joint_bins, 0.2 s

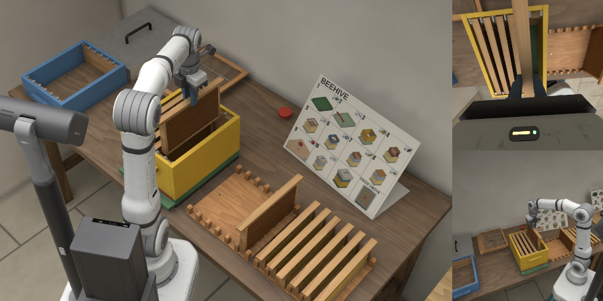R joints 4 4 101 0 75 28, 489 -29 328, 0 0 -100, -53 -85 0, 21. Torso joints 349. Base. Camera -817 -396 1552, 67 13 -73, 19 -98 0

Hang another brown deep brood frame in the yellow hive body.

128 133 148 128 103 128 1 128 128 128 128
